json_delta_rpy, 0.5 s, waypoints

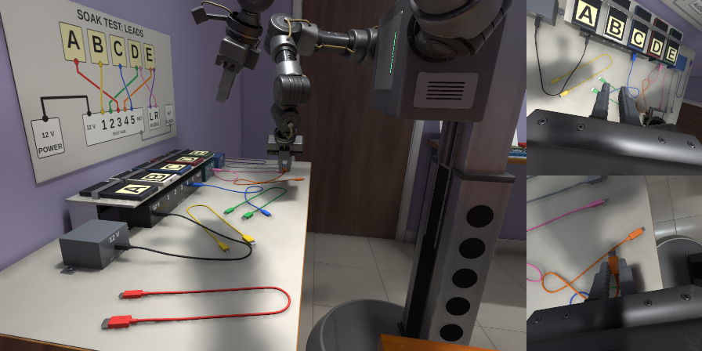R 394 -89 64, 2 -50 -86, -100 -5 0, 15. L 505 235 304, 39 -28 -88, 0 -95 31, 16. Base. Camera 314 873 321, 15 -95 -29, -99 -16 2

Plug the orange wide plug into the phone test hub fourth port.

{"right": {"position": {"x": 10.4, "y": 49.4, "z": 0.8}, "rotation": {"roll": 0.0, "pitch": 0.0, "yaw": 34.1}, "grip": 0.12}, "left": {"position": {"x": 0.1, "y": 0.0, "z": 0.0}}, "base": {"forward": 0.1, "left": 0.0, "turn_left": 0.0}}
